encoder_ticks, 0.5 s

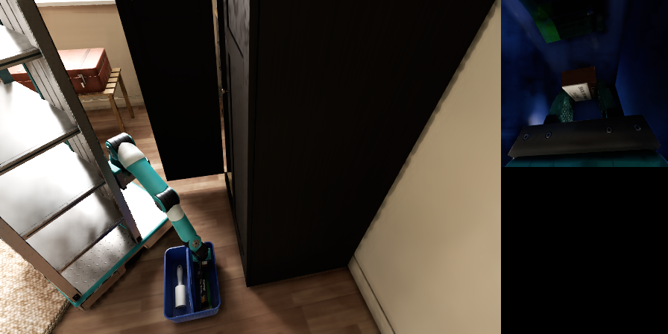R joints 99 103 49 -12 38 -138, 199 -573 45, 19 18 -96, -70 71 0, 39. Torso joints 211. Camera -285 -1171 1452, 61 38 -69, 54 -84 2
3178,3224,2609,1915,2476,481,39,211

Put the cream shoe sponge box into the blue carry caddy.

3179,3285,2507,1908,2521,491,54,211
